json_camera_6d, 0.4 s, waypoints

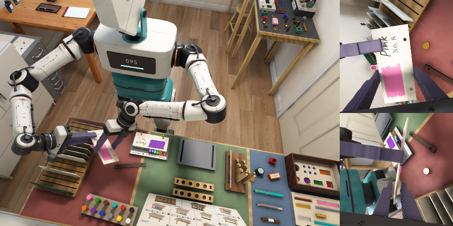R -350 108 900, 60 0 80, -58 69 44, 20. L -287 155 892, -58 69 44, 60 0 80, 79. Base. Camera 1032, 5 -52 -85
{"right": {"position": [-0.350, 0.108, 0.900], "rotation": [0.548, 0.727, -0.412, -0.580, 0.686, 0.439], "gripper": 0.020}, "left": {"position": [-0.287, 0.155, 0.892], "rotation": [-0.552, -0.725, 0.411, 0.599, -0.002, 0.801], "gripper": 0.079}, "base": [0.000, 0.000, 0.000]}

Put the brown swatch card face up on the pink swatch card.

{"right": {"position": [-0.382, 0.111, 0.879], "rotation": [0.591, 0.693, -0.413, -0.585, 0.721, 0.371], "gripper": 0.020}, "left": {"position": [-0.278, 0.154, 0.896], "rotation": [-0.580, -0.714, 0.392, 0.595, -0.043, 0.802], "gripper": 0.069}, "base": [0.000, 0.000, 0.000]}
